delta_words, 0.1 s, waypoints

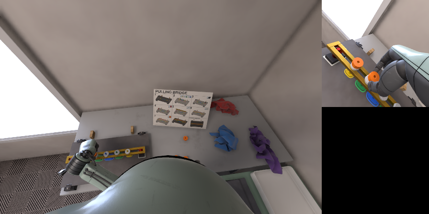R -409 812 260, -1 100 3, -38 -3 92, 15, tips 20 33 148, 21 80 150, 8 54 76, -14 52 67. Base. Head 10 53. Camera 948, 0 80 61, 100 0 0

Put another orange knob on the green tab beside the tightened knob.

R left 1 down 1 cw 17 tipright 1 close 15t501516496i503482495m500499501r500499500 B500500500 E499500
